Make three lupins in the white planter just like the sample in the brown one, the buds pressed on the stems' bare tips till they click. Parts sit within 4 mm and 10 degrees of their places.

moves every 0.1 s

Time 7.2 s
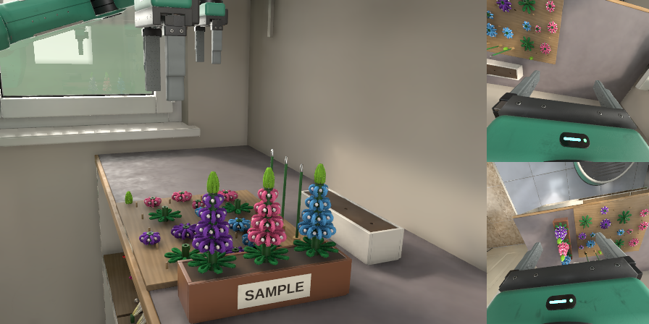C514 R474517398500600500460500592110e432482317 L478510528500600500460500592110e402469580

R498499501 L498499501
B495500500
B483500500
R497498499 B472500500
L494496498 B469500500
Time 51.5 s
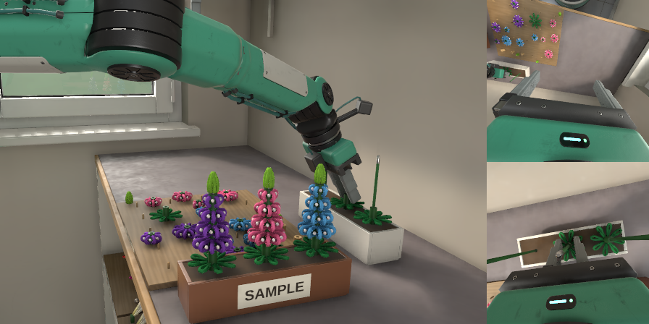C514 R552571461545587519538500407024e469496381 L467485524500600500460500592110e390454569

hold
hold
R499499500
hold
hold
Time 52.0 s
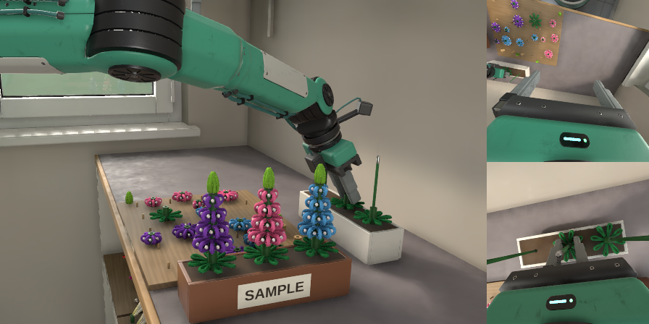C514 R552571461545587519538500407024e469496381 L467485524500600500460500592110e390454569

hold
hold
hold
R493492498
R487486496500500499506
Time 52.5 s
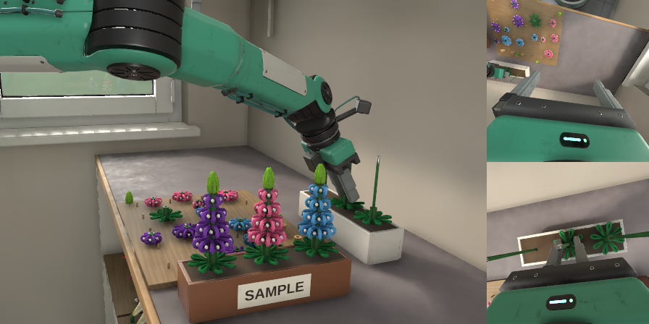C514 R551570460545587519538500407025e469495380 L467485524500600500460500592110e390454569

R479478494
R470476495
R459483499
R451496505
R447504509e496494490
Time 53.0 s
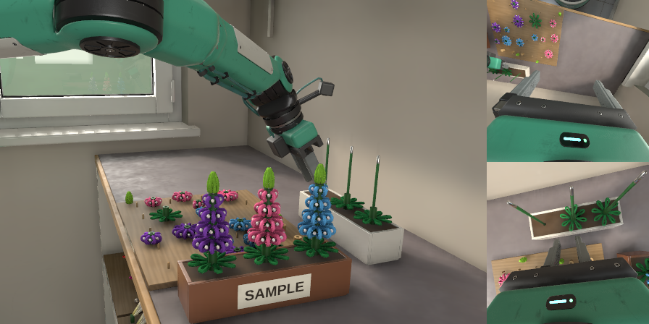C514 R532563459546587519538500407030e466489369 L467485524500600500460500592110e390454569

R446507511e497496493
R445508511e498498495
R445508511e500501499
R445508511e501502502
R446509511500500500500e502503505
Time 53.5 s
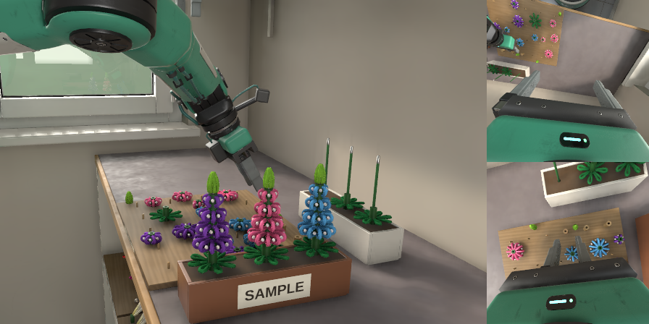C514 R504567463546587519538500407030e465487366 L467485524500600500460500592110e390454569

R446509511e503504507
R446508512e504505510
R446508512e506506515
R446509511e506507518
R447507511e507506520
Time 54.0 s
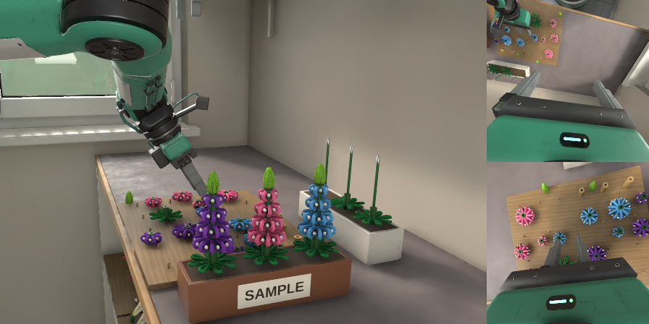C514 R476572468546587519538500407030e467490371 L467485524500600500460500592110e390454569

R450509509e506509524
R463504508
R475505504
R487500503
hold
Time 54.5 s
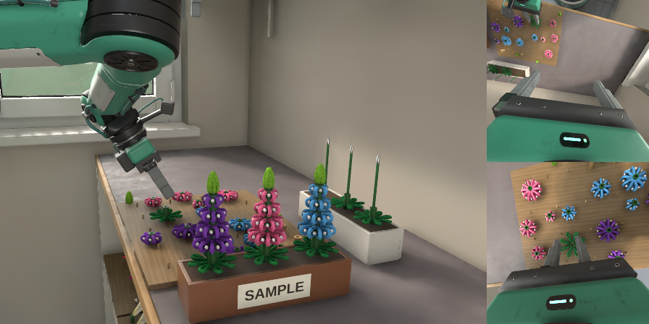C514 R461574470546587519538500407030e469493379 L467485524500600500460500592110e390455569

hold
hold
R500503497
R501508495500500499500
R500515495
R500518497
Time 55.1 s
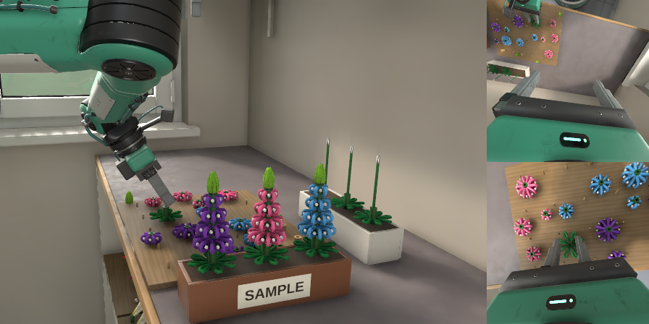C514 R462579469546587519538500407030e469495379 L467485524500600500460500592110e390455569

R499516498e501509502
R499510500
R499505500
hold
hold
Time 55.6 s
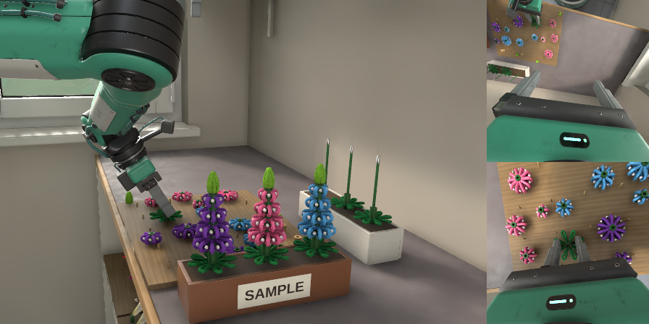C514 R462583469546587519538500407030e469498379 L467485524500600500460500592110e390454569

R499499500500500500470
hold
hold
hold
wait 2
R499491500
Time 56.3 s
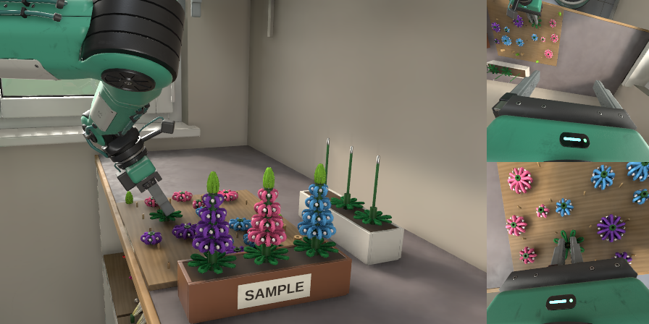C514 R462583469546587519538500407011e469498379 L467485524500600500460500592110e390454569

R500481500
R507471501
R517467501e497477489
R533467502e495476489
R544471502e495480488
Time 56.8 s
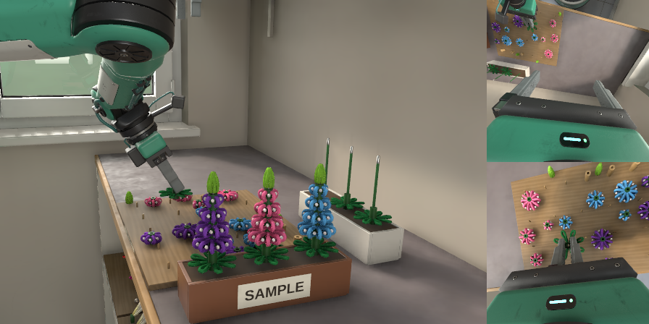C514 R469570469546587519538500407011e468489375 L467485524500600500460500592110e390454569

R550472502e495484490
R551471503e496485493
R549473503
R550472503
R550472502
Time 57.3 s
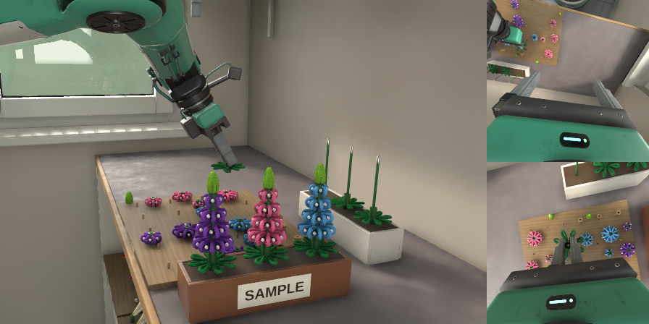C514 R496556472546587519538500407011e466482371 L467485524500600500460500592110e390455569

R549472502e501492508
R549473503500500500500e502493511
R550472503e503494515
R548474503e503497516
R545474502e504499518
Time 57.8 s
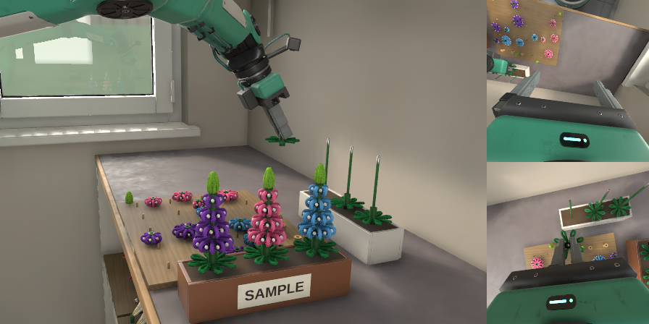C514 R523542474546587519538500407011e466479376 L467485524500600500460500592110e390454569

R534480502e503499516
R522486501
R510493501
hold
hold
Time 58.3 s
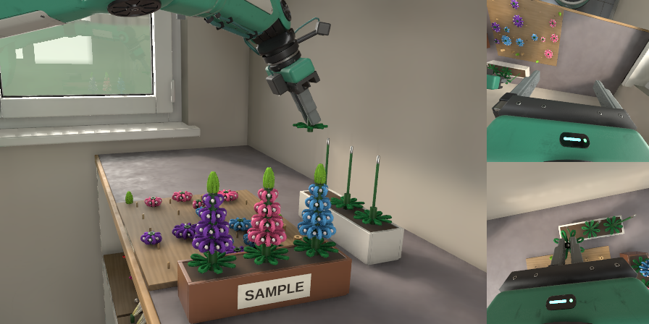C514 R534537475546587519538500407011e467478381 L467485524500600500460500592110e390454569

hold
R508500503
R516500506
R520500508
R518500507
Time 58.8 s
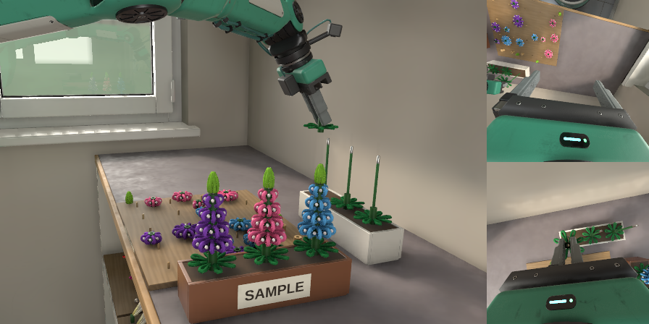C514 R541537477546587519538500407011e468479385 L467485524500600500460500592110e390454569

R513501506
R508501503
R503502502
R500504500
R499507500
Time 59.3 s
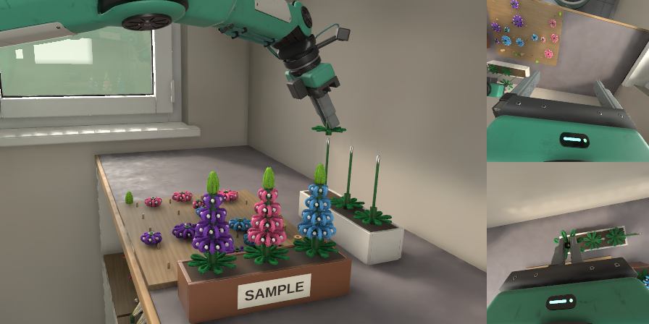C514 R544539479546587519538500407011e469481389 L467485524500600500460500592110e390454569

R499508500
R499510500
R499512500
R499521500
R499532500
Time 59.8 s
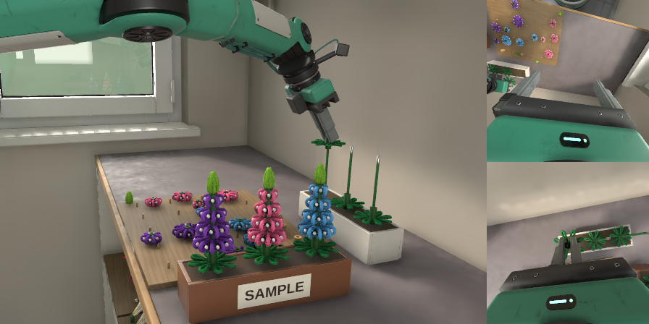C514 R544548479546587519538500407011e469485390 L467485524500600500460500592110e390454569

R499544500
R499548500e503521509
R499544500e502520509
R499534500
R498520500
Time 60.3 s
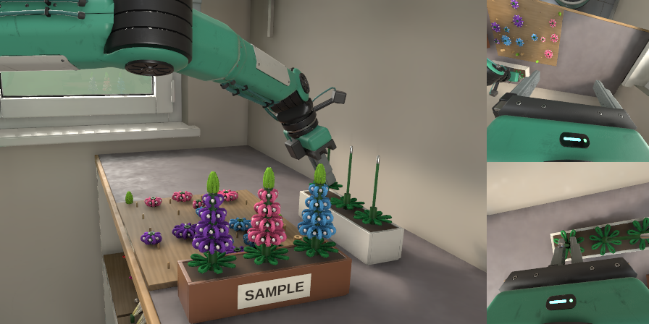C514 R544570479546587519538500407011e470495392 L467485524500600500460500592110e390455569

R498509500500500500513
hold
R499501500
hold
hold
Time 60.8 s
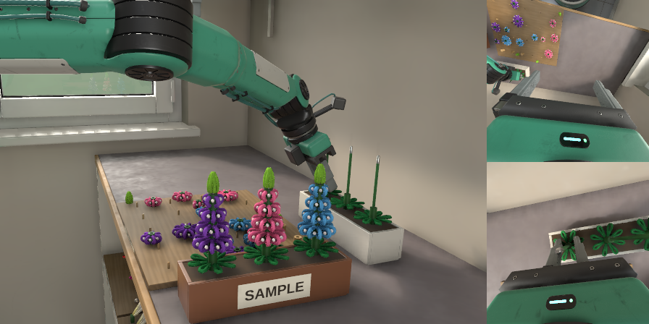C514 R544571479546587519538500407024e471496392 L467485524500600500460500592110e390454569

hold
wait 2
R494493498
R489487496
R481479493
R475476489500501500540
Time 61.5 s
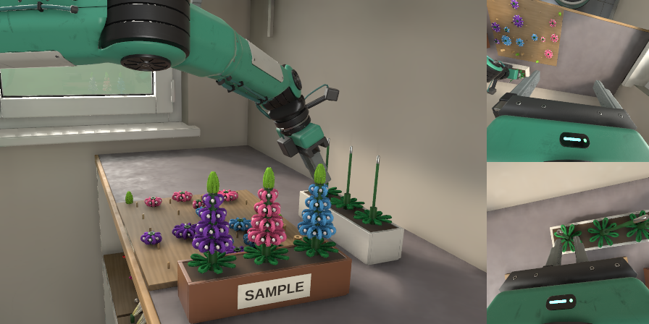C514 R541567477546587519538500407024e470493388 L467485524500600500460500592110e390454569

R470485479500504500540
R468499470500507500538
R467510464500510500500
R467513463500512500500e493499472
R466515462500512500500
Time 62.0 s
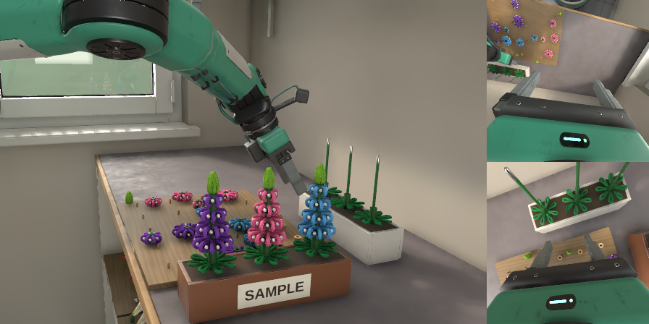C514 R523567460549586512523500403066e467489371 L467485524500600500460500592110e390454569

R466515462500512500500
R467515463500512501500
R470514466499511501500e491505476
R477510474499508500500e493502483
R485506484500505500500
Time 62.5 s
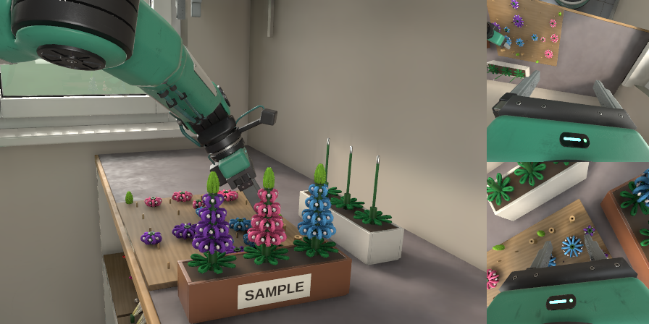C514 R510574443550586503505500400066e462491357 L467485524500600500460500592110e390454569

R492502493
hold
R498499500
hold
R499500501
R499504501
R499510502499500500500
